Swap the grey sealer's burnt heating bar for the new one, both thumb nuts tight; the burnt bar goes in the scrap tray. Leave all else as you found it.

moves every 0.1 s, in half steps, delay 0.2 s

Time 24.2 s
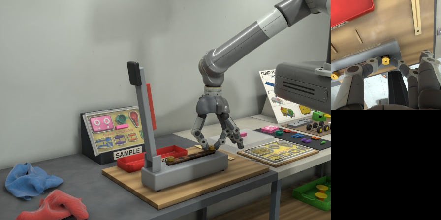C513 R541606578500600500589500545018t500478675i530602674m500520677r470596675e622481572

R502500500500402500500e523534502
R500500500500402500500
R500502500500402500500e514530500
R502500500500404500500e516532499
R502500500500404500500
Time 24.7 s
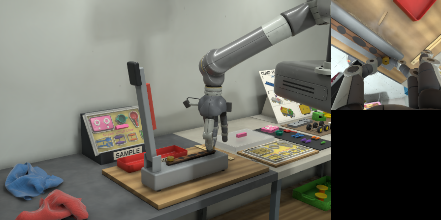C513 R541606578500600500505500600018t500478675i530602674m500519677r470595676e628491572

R500502500500402500500e514532500
R500500500502402500500
R500500500502404500500e514528498
R502500500500430500500
R502500500500468500500
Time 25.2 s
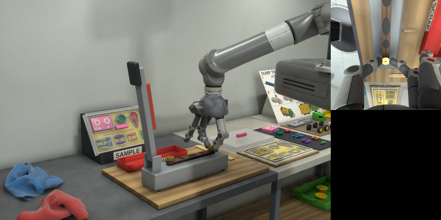C513 R541606578500600500429500570018t500478675i530602674m500519677r470595676e632499572

hold
R500500500
Ri500506497m500488496
R500500500500506500500t500504499i500503498m500494498
R500500500500510500500t500499500i500499500m500501500
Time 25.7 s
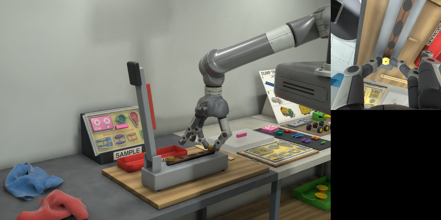C513 R541606578500600500419500559018t500478675i530603673m500520677r470595676e633500572

R500500500500518500500t500498500i500496502m500502500
R500500500500526500500t500497500i500499501m500503500e500498500
R500500500500548500500t500497500
R500500500500578500500i500503499m500502500r500504498e490478502
R500498500500594500500t500498500i500510494m500502500r500514493
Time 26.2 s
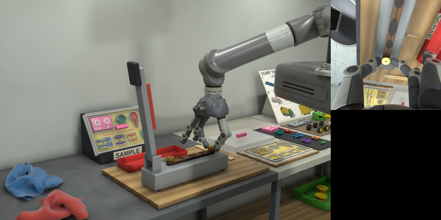C513 R541606578500600500437500578024t500475675i530604673m500523677r470595676e632498572

R500500500500598500500t500498500i500513491m500502500r500520488e484470501
R500500500500600500500i500509493r500519488
R500500498498600500500t500498501i500510492r500514490e484468501
R498496500500600502500i500505496r500510493e486470500
R502500500500600500500r500506495
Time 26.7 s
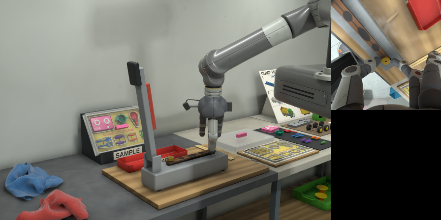C513 R541606578500600500535500594029t500473676i530614666m500525678r470619662e627489572

R502500500500598500500i500505496m500501501r500504497e486474498
R498500500500598500500i500505495
R500500500500600500500i500505495
R500500500500600500500e477466496
R500500498500598500500i500503497
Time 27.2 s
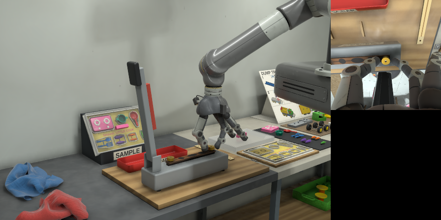C513 R541606578500600500594500533031t500472676i530619662m500526678r470625657e622480572

R500500500500598500500e475468494
R500500500500598500500i500503497
R500500500500598500500i500503497e472470493
R500498500500598500500i500503497
R502498500500600500500e468468489
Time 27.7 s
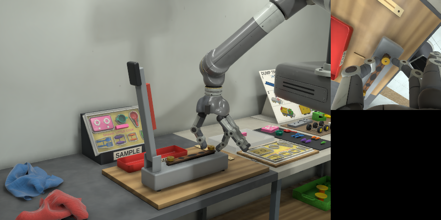C513 R541606578500600500581500442031t500472676i530617664m500526678r470625657e615471570

R500500500500600498500i500505496
R500500500500598500500i500506495
R500498500500598500500e465470486
R500498500500598500500i500505496
R500500500500600500500i500505496
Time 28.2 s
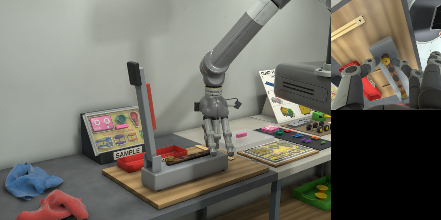C513 R541606578500600500498500400031t500472676i530618663m500526678r470625657e605462566

R500500500500600500500i500505496e460474482
R500500500500598500500i500504496
R502500500498598500500
R500500500498572500500i500503497
R500500500500530498500i500503497
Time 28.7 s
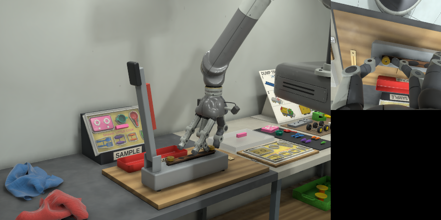C513 R541606578500600500417500445031t500472676i530621660m500526678r470625657e593454561

hold
hold
R500500500t500502500i500504496m500498500
R500500500500496500500t500506500m500494500
R500500500500492500500
R500500500500488500500t500501499m500498499
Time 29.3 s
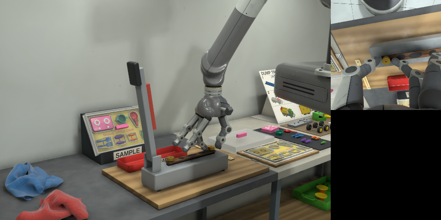C513 R541606578500600500410500456029t500472676i530620661m500525678r470625657e591454560

R500500500500486500500t500504499i500504497m500494498r500499501
R500500500500478500500t500507498i500500499m500489496r500496504
R500500500500466500500t500510497i500496504m500484495r500492507
R502500500500436500500i500492506r500491507
R502500500500408500500t500509497i500492506r500492506e546526522
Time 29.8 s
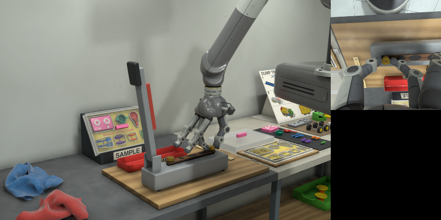C513 R541606578500600500419500442020t500477676i530620661m500520678r470622659e593455561

R502500500500396500500i500492506r500492506
R502500500500394500500i500492505r500492505
R500500500500394500500i500492505r500492505
R500500500500392500500i500492505r500493504e548538518
R502500500498392500500i500492505r500493504
